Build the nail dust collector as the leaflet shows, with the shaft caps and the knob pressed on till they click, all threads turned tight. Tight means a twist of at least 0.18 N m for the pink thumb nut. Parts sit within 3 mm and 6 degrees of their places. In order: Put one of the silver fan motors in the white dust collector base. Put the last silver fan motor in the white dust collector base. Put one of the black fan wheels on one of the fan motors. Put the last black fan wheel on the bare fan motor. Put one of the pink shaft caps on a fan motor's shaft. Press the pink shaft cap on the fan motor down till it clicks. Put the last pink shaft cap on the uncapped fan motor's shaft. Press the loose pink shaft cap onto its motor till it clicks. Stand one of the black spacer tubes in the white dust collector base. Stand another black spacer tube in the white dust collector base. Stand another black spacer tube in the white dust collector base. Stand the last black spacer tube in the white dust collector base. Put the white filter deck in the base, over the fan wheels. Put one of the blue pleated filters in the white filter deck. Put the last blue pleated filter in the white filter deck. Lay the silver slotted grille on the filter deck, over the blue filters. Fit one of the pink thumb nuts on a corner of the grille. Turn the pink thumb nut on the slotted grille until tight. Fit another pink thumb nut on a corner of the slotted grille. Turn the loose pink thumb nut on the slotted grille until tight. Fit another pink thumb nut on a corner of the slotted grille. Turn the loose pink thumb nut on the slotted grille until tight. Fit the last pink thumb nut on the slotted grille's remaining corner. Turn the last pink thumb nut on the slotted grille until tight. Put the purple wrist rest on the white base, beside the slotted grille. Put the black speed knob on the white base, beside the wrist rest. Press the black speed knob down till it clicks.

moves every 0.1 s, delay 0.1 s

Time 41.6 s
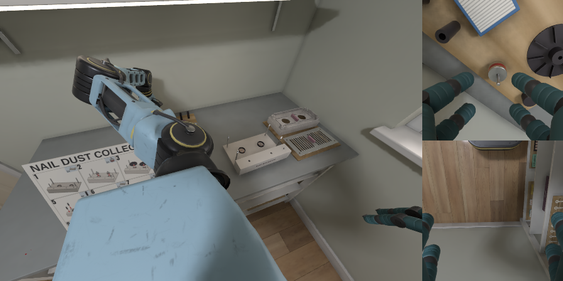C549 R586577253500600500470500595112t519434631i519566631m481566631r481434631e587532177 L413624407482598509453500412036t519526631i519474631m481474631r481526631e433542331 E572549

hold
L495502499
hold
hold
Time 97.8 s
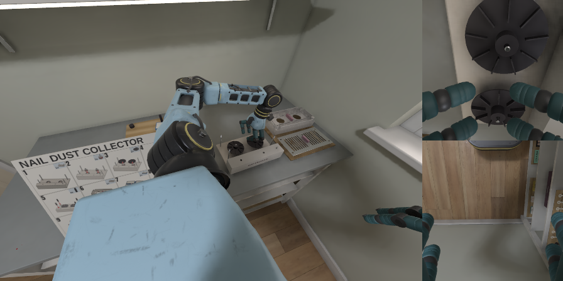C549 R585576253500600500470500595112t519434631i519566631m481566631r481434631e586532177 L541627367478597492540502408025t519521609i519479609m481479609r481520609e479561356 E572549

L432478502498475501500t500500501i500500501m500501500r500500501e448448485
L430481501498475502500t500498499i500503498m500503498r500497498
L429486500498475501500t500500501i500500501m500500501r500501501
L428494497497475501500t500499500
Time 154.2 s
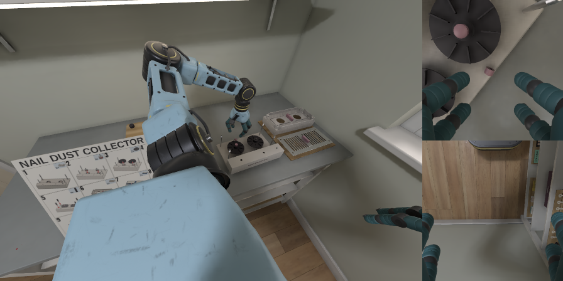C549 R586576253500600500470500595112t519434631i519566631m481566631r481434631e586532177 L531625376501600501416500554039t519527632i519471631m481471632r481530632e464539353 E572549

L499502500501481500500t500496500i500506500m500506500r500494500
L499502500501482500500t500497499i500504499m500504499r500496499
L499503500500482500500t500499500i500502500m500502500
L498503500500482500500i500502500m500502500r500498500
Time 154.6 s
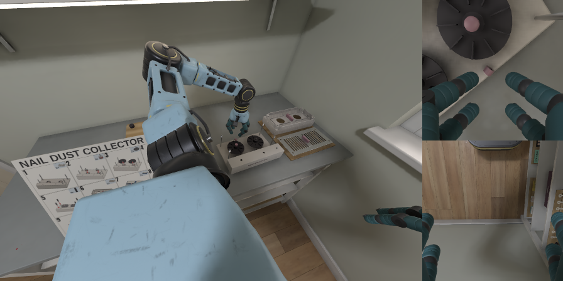C549 R586576253500600500470500595112t519434631i519566631m481566631r481434631e586532177 L531626377501600502406500533023t519519631i519480631m481479631r481521631e465540353 E572549

L498503500500482500500
L498502500501482500500r500499500
L499502500501482500500
L499502500501481499500
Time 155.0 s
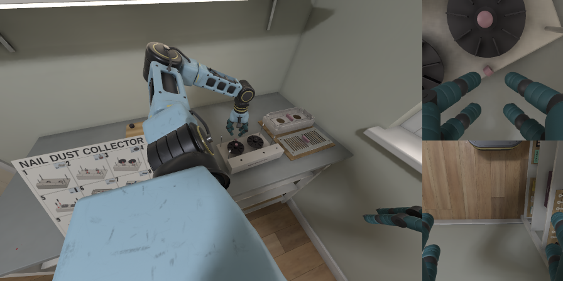C549 R586576253500600500470500595112t519434631i519566631m481566631r481434631e586532177 L531627377500600502401500513022t519520632i519481631m481480631r481519631e465540353 E572549

L499502501501481499500
L498502501501482500500
L498503500500482500500
L498503500500482500500
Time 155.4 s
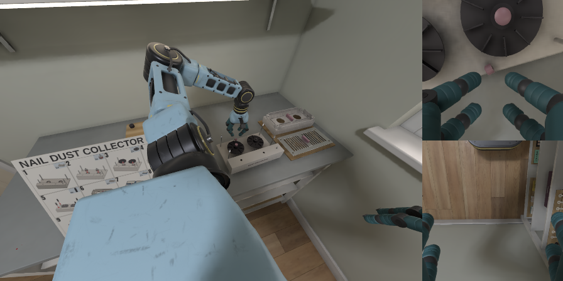C549 R586576253500600500470500595112t519434631i519566631m481566631r481434631e586532177 L531628378500600503400500494022t519520632i519481631m481480631r481519631e465540353 E572549

L499503500500482500500
L499502500501482500500
L499502500501482500500
L499502500501482500500
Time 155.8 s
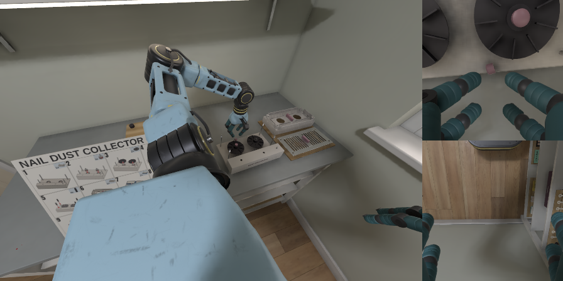C549 R586576253500600500470500595112t519434631i519566631m481566631r481434631e586532177 L531629378499600503404500473022t519520632i519481631m481480631r481519631e465541353 E572549

L499502500501482500500
L498503500500484500500
L498503501500487500500
L498502501500491500500
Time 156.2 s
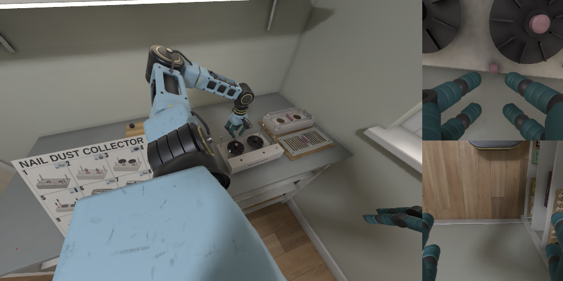C549 R586576253500600500470500595112t519434631i519566631m481566631r481434631e586532177 L530631379498600503412500453022t519520632i519481631m481480631r481519631e466542354 E572549

L499501500
hold
hold
hold
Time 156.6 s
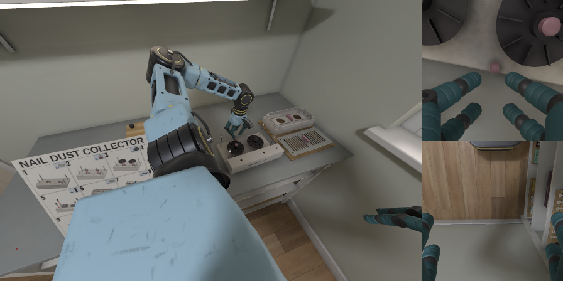C549 R586576253500600500470500595112t519434631i519566631m481566631r481434631e586532177 L530631379498600503415500447022t519520632i519481631m481480631r481519631e466542354 E572549

L498504499
L497510499
L497515499
L498516499
L499514499
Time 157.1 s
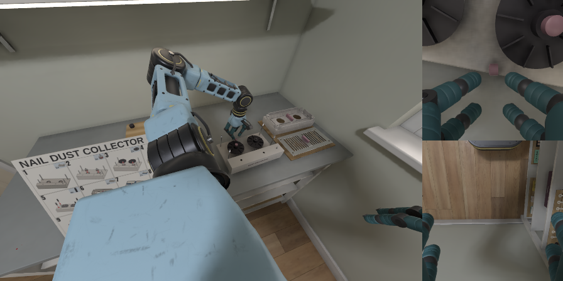C549 R586576253500600500470500595112t519434631i519566631m481566631r481434631e586532177 L530634379498600503415500447022t519520632i519481631m481480631r481519631e466544354 E572549

L499511499
L499507499
hold
hold
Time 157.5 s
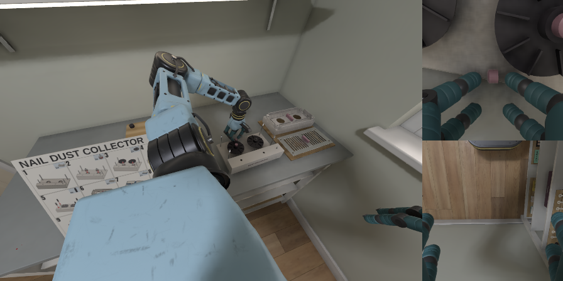C549 R586576253500600500470500595112t519434631i519566631m481566631r481434631e586532177 L529638379498600503415500448022t519520631i519481631m481480631r481519631e467546354 E572549

Lt500494500i500505500m500506500r500495500
hold
Li500506500
Lt500494500i500506500m500506500r500495500
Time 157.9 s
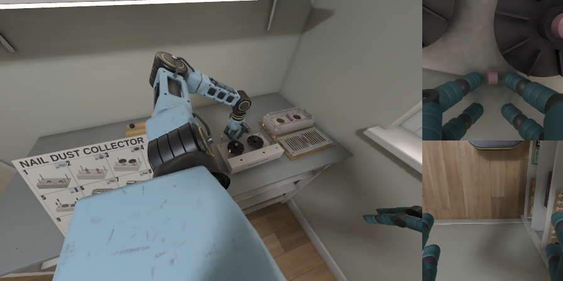C549 R586576253500600500470500595112t519434631i519566631m481566631r481434631e586532177 L529639379498600503415500448016t519516631i519484631m481484631r481516631e467546355 E572549

Lt500494500i500505500m500506500r500495500
Lt500494500i500505500m500506500
Lt500499499i500501499m500506499r500495500
Lt500500499i500501499m500506499r500495500
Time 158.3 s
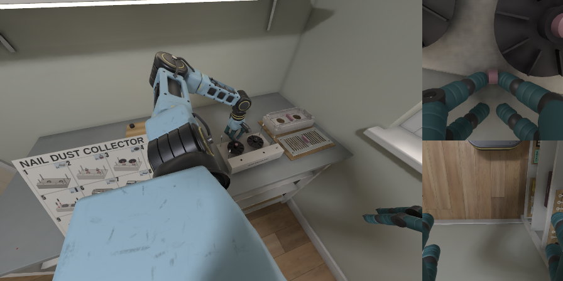C549 R586576253500600500470500595112t519434631i519566631m481566631r481434631e586532177 L529638379498600503415500448007t519511632i519488632m481490631r481511631e467546355 E572549

Lr500495500
Lm500503500r500495500
Lt500496499i500505498m500504498r500496498
Lt500494498i500509497m500508496r500493496
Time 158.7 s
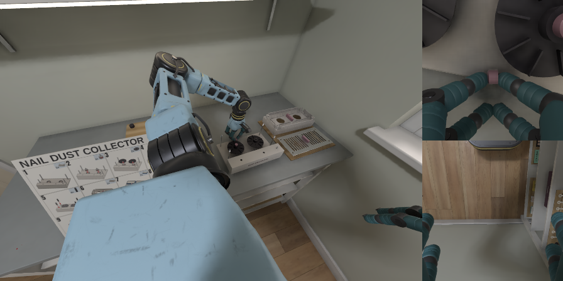C549 R586576253500600500470500595112t519434631i519566631m481566631r481434631e586532177 L529639379498600503415500448007t519512631i519488631m481494631r481507632e467546355 E572549

hold
hold
L499487500501502500500
L499475501501507500500
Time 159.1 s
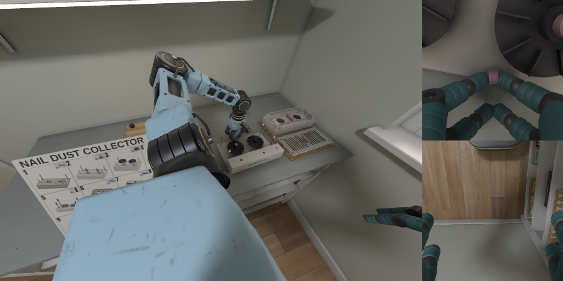C549 R586576253500600500470500595112t519434631i519566631m481566631r481434631e586532177 L529638379498600503415500448006t519511631i519489631m481495630r481507631e467546354 E572549

L498468508501520500500
L497469516500534500500
L495475524500545501500
L495483531500550501500
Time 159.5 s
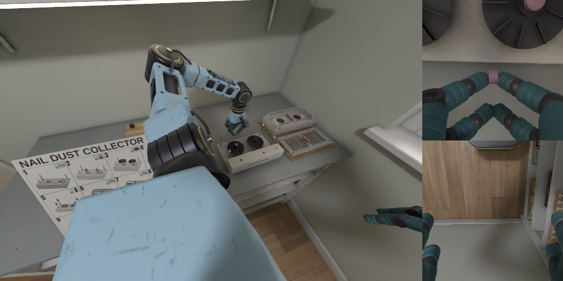C549 R586576253500600500470500595112t519434631i519566631m481566631r481434631e586532177 L529628384500600504403500477006t519511631i519489631m481495630r481507631e465541353 E572549

L494492534501551501500
L494500535501551500500
L494507535501552500500
L495512534501552500500
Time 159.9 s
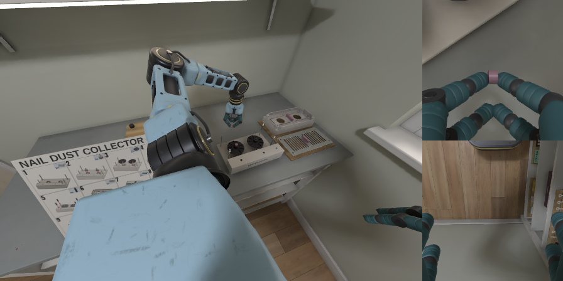C549 R586576253500600500470500595112t519434631i519566631m481566631r481434631e586532176 L527627396502600504406500535006t519511631i519489631m481495630r481507631e466544354 E572549

L495516533501552500500
L495518531502550500500
L494517527502544500500
L495514521502536500500
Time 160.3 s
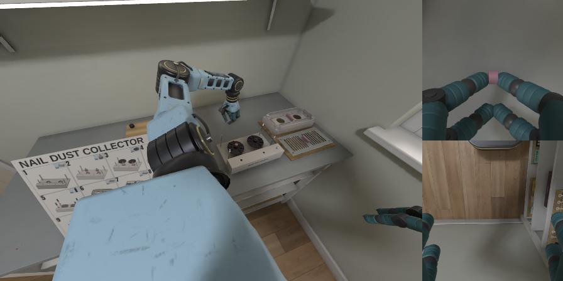C549 R586576252500600500470500595112t519434631i519566631m481566631r481434631e586532176 L526633406504600503440500580006t519511631i519489631m481495630r481507631e470553355 E572549

L496509512501523500500
L498504505
hold
hold
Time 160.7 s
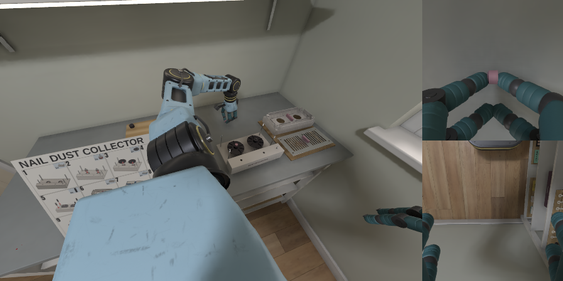C549 R586576252500600500470500595112t519434631i519566631m481566631r481434631e586532176 L525635410505600502457500590006t519511631i519489631m481495630r481507631e472557356 E572549

hold
hold
L500503499
L500507499
L500510498
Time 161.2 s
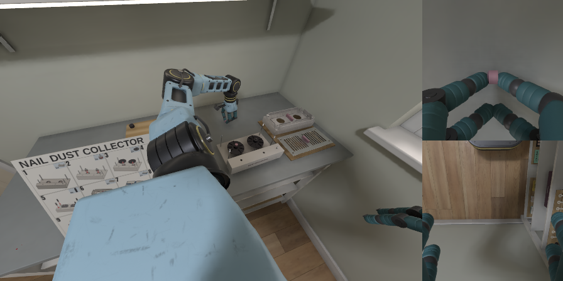C549 R586576252500600500470500595112t519434631i519566631m481566631r481434631e586532176 L525636410505600502457500590006t519511631i519489631m481495630r481507631e472557356 E572549

L500511498
L500509498
L500507498
hold
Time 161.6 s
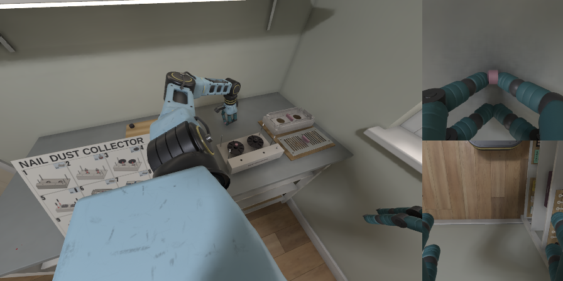C549 R586576252500600500470500595112t519434631i519566631m481566631r481434631e586532176 L526640410505600502457500590006t519511631i519489631m481495630r481507631e473559356 E572549

hold
L499500499
hold
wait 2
Lt500497499i500504498m500503498r500496498
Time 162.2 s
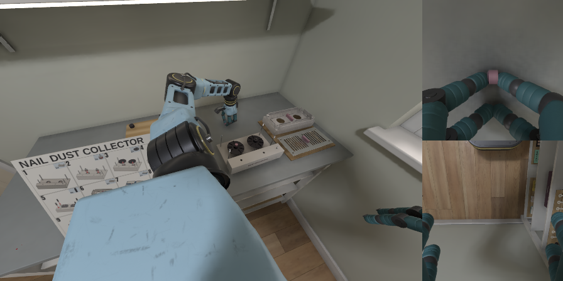C549 R586576252500600500470500595112t519434631i519566631m481566631r481434631e586532176 L526641410505600502457500590007t519512631i519488631m481494631r481508631e473560356 E572549

Lt500501500i500501500m500501500r500501500
Lt500502500i500498500m500498500r500502500
Lt500504500i500496500m500496500r500504500
Lt500510500i500489500m500486500r500512500
Lt500511500i500489500m500485500r500512500
Lt500507500i500493500r500510500
hold
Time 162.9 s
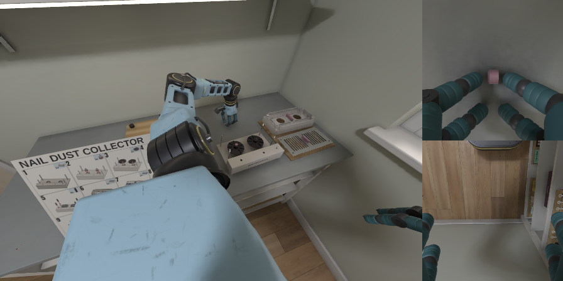C549 R586576252500600500470500595112t519434631i519566631m481566631r481434631e586532176 L526641410505600502457500590023t519520631i519481631m481485631r481516631e473560356 E572549

Lr500503500
hold
L499491498
L499479498
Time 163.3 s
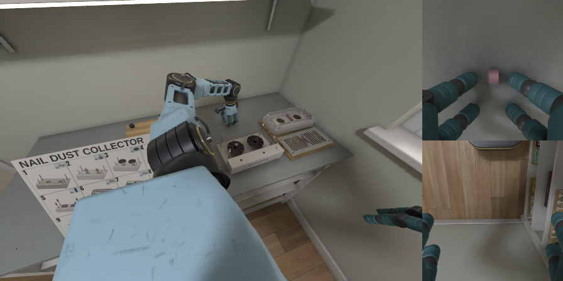C549 R586576252500600500470500595112t519434631i519566631m481566631r481434631e586532176 L526641410505600502457500590028t519522631i519478631m481478631r481522631e473560356 E572549

L500470498499506504500t500498499i500504499m500503499r500496499
L500470499496517511500t500495499i500509498m500508498r500492498
L501475499495527518500t500498499i500504499m500502499r500497499
L501481499494534523500t500501501i500498501m500498501r500502501
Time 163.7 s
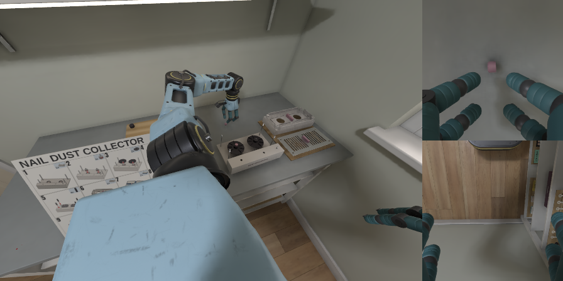C549 R586576253500600500470500595112t519434631i519566631m481566631r481434631e586532177 L526632410498600500467499594021t519520630i519482630m481482630r481518630e474558356 E572549

L502484498496537527500i500495501
L501485497499538528500i500496501
L499485495502538529500
L496486494506538528500
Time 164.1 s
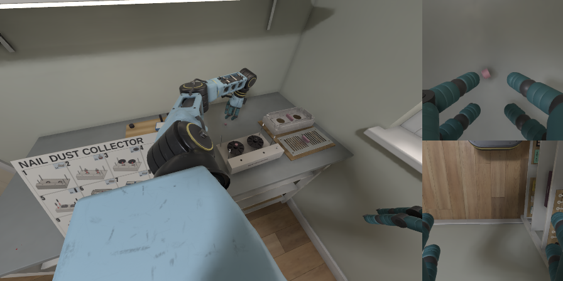C549 R586576252500600500470500595112t519434631i519566631m481566631r481434631e586532176 L525627410467594505513499599026t519522631i519479631m481479631r481521631e486567355 E572549

L493491494509538527500
L491498494511538526500
L490504494513538525500
L492510494515538523500
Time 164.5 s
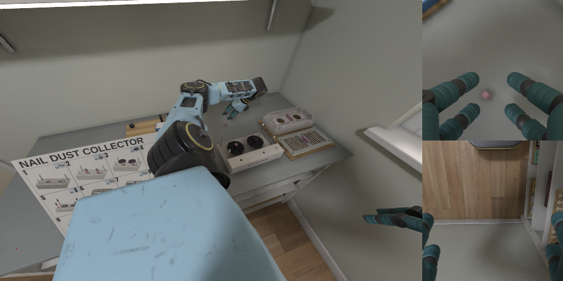C549 R586576253500600500470500595112t519434631i519566631m481566631r481434631e586532176 L523624409450581530550498587027t519522631i519479631m481479631r481521631e485566356 E572549

L494512494517537520500
L496514494518536517500
L497513495517531514500
L498511496513523509500
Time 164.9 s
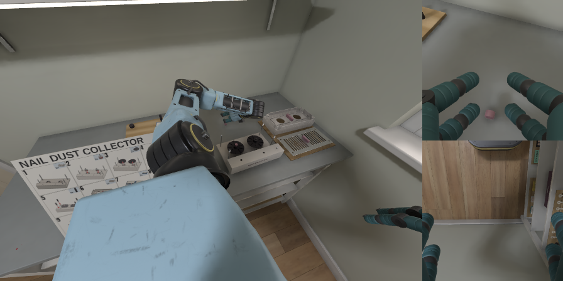C549 R586576253500600500470500595112t519434631i519566631m481566631r481434631e586532177 L521628409454560566581499558027t519522631i519479631m481479631r481521631e478565356 E572549

L499508497509515505500
hold
hold
hold
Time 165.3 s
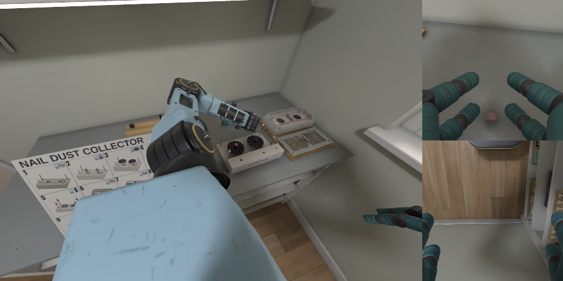C549 R586576253500600500470500595112t519434631i519566631m481566631r481434631e586532177 L521631409463550578590499543027t519522631i519479631m481479631r481521631e476564355 E572549

hold
hold
hold
L499498499
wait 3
L499504499502500502500
L499509498505500503500
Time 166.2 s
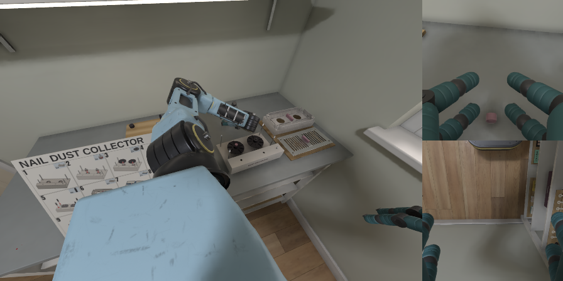C549 R586576253500600500470500595112t519434631i519566631m481566631r481434631e586532177 L521631409463550578590499543027t519522631i519479631m481479631r481521631e476564355 E572549

L499513497507500504500
L499514497508500504500
L499514497
L499513498
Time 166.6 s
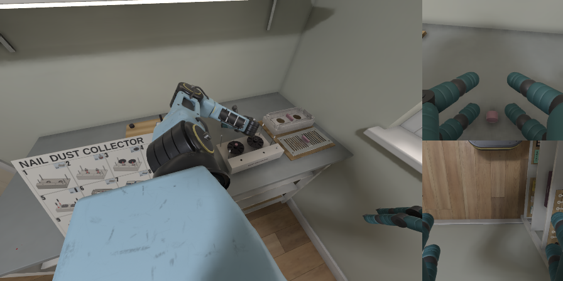C549 R586576253500600500470500595112t519434631i519566631m481566631r481434631e586532177 L521634408461543581590500543027t519522631i519479631m481479631r481521631e478569355 E572549

L499509498
L499504498501500500500
L500501498
Lt500495500i500505500m500505500r500495500
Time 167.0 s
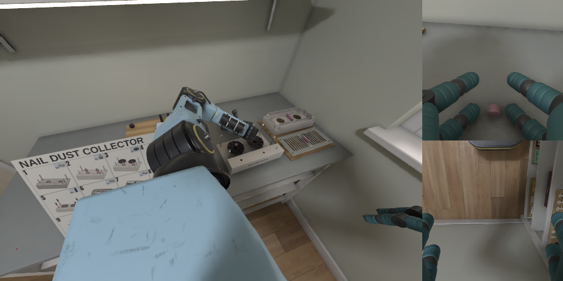C549 R586576253500600500470500595112t519434631i519566631m481566631r481434631e586532177 L521638408460541582590500543027t519522631i519479631m481479631r481521631e480572354 E572549

hold
Lt500495500i500505500r500495500
Lt500494500i500505500m500505500r500495500
Lt500495500i500505500m500505500r500495500
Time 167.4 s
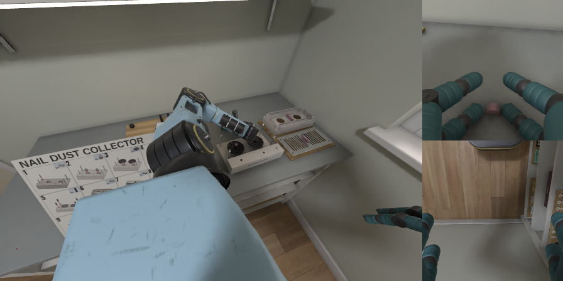C549 R586576253500600500470500595112t519434631i519566631m481566631r481434631e586532177 L521638408460540583590500543018t519517631i519483631m481483631r481517631e480572354 E572549

Lt500494500i500505500m500505500r500495500
Lt500494500i500505500m500505500r500495500
Lt500494500i500505500m500499500r500499500
Lt500494500i500505500m500499500
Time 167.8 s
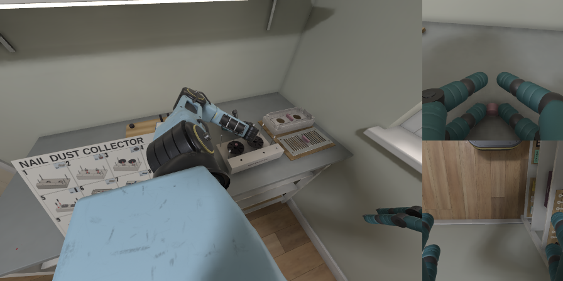C549 R586576253500600500470500595112t519434631i519566631m481566631r481434631e586532177 L521638408460540583590500543006t519511631i519488631m481486631r481513632e480572354 E572549

Lt500495500i500505500r500500499
Lt500499500i500503500m500502499r500497499
Lt500497498i500505497m500508497r500492497
L499499499m500507498r500493498
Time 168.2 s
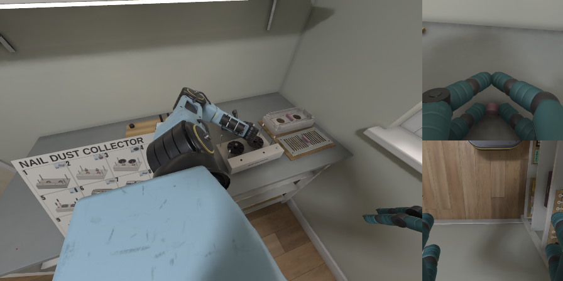C549 R586576253500600500470500595112t519434631i519566631m481566631r481434631e586532177 L521638408460540583590500543000t519506632i519492632m481485632r481513631e480572354 E572549

Lt500496497i500506496m500509497r500492497
Lt500498499i500504498m500506498r500494498
Lt500498499
hold
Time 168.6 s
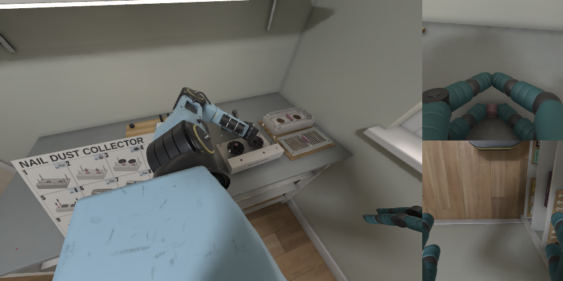C549 R586576253500600500470500595112t519434631i519566631m481566631r481434631e586532177 L521638408460540583590500543000t519506630i519493630m481487631r481512631e480572354 E572549

L499492499
L500481499499500500500
L501473498494497496500
L502473495484493491500
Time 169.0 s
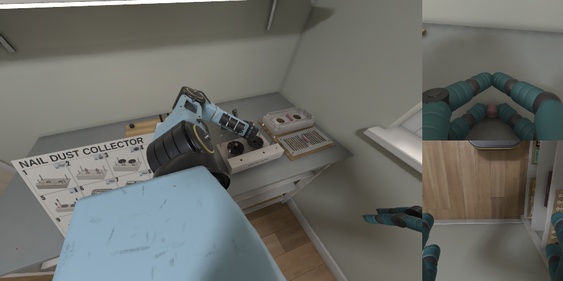C549 R586576253500600500470500595112t519434631i519566631m481566631r481434631e586532177 L521635408461541582590500543000t519506631i519493630m481487631r481512631e478569355 E572549

L504479492475489486500t500498499i500503499
L507485488468487481500
L510492486466485478500
L511498485465485475500
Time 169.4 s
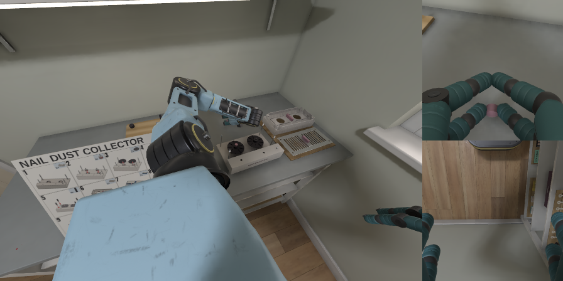C549 R586576253500600500470500595112t519434631i519566631m481566631r481434631e586532177 L522629406460563567585500552000t519506630i519493630m481487631r481512631e475562356 E572549

L510505486466485473500
L508510487467485472500
L505513490470485472500
L503513494474486474500
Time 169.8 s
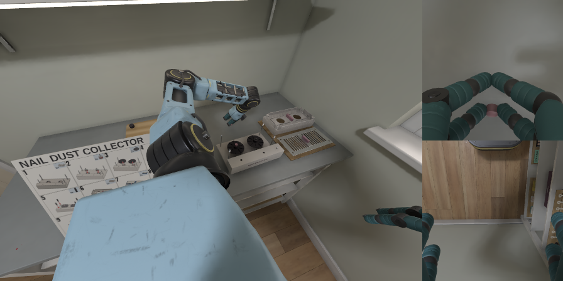C549 R586576253500600500470500595112t519434631i519566631m481566631r481434631e586532177 L525631401473592530575500566000t519506630i519493630m481487631r481512631e472557356 E572549

L501511497480489478500
L501508499486492483500
L500504500492494489500
L499502500496497494500
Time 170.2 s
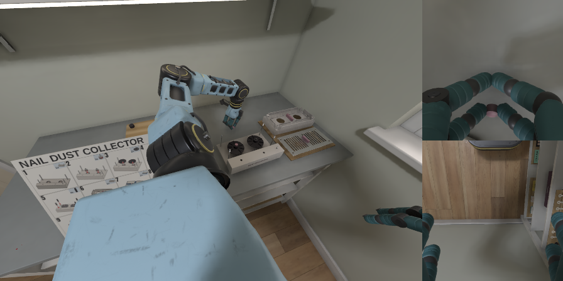C549 R586576253500600500470500595112t519434631i519566631m481566631r481434631e586532176 L527636398496600503566500575000t519506630i519493630m481487631r481512631e470554355 E572549

L499500499
hold
hold
hold
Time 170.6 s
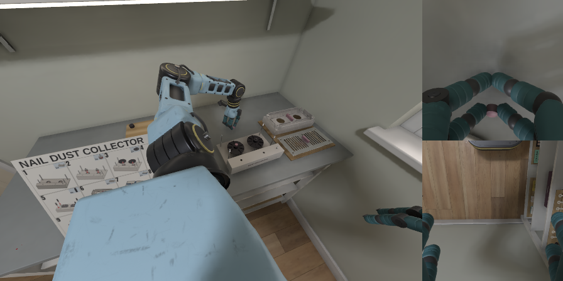C549 R586576252500600500470500595112t519434631i519566631m481566631r481434631e586532176 L527637399501600500564500577000t519506630i519493630m481487631r481512631e469553355 E572549

L500503499
L500506498
L500510498
L500510498
L500509498
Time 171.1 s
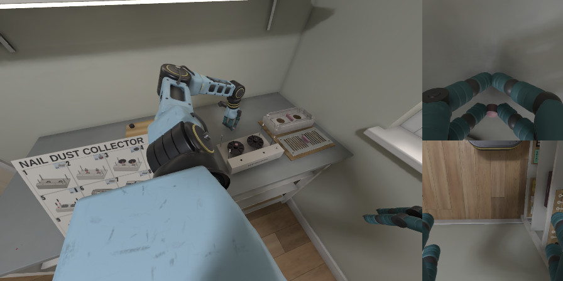C549 R586576253500600500470500595112t519434631i519566631m481566631r481434631e586532176 L527639398501600500564500577000t519506630i519493630m481487631r481512631e470554355 E572549

L499506498
L499503499
L499501499
hold
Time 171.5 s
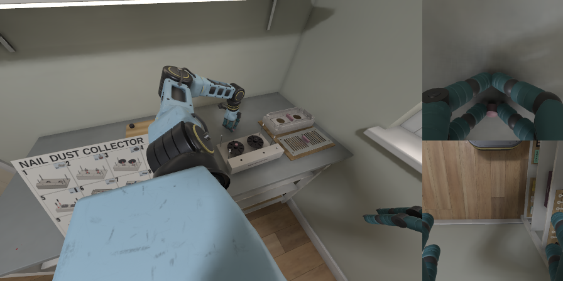C549 R586576253500600500470500595112t519434631i519566631m481566631r481434631e586532176 L527641398501600500564500577000t519506630i519493630m481487631r481512631e471555355 E572549

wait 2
Lt500503500i500499500m500502499r500498499
Lt500511501i500491501m500496500r500505500
Lt500515501i500486501m500492500r500509500
Lt500513501m500492500r500510500
